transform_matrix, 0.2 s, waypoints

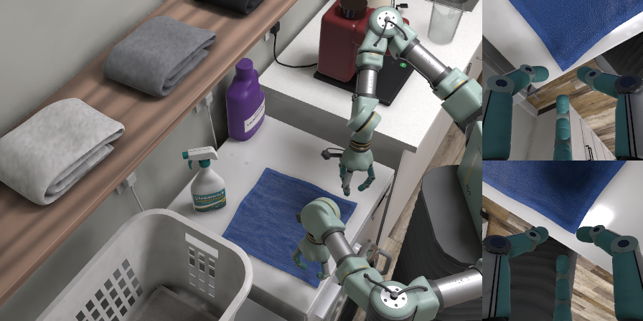R 376 -184 954, 7 19 -98, -55 -81 -19, 40, tips 0 -28 147, 24 14 147, -24 14 147. L 512 71 941, 0 0 -100, -60 -80 0, 40, tips 0 28 146, 24 -14 147, -24 -14 147. Camera 677 857 2325, 1 -65 -76, -100 2 -4
right matrix: 0.831 -0.552 0.066 0.376 -0.554 -0.811 0.188 -0.184 -0.050 -0.193 -0.980 0.954; gripper: 0.040; thumb: 0.000 -0.028 0.147; index: 0.024 0.014 0.147; middle: -0.024 0.014 0.147
left matrix: 0.802 -0.598 0.001 0.512 -0.598 -0.802 0.002 0.071 -0.001 -0.002 -1.000 0.941; gripper: 0.040; thumb: 0.000 0.028 0.146; index: 0.024 -0.014 0.147; middle: -0.024 -0.014 0.147

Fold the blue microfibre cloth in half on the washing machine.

right matrix: 0.919 -0.388 0.071 0.377 -0.394 -0.896 0.207 -0.182 -0.017 -0.218 -0.976 0.930
left matrix: 0.772 -0.636 -0.001 0.512 -0.636 -0.772 0.003 0.071 -0.003 -0.002 -1.000 0.922; thumb: 0.000 0.028 0.147
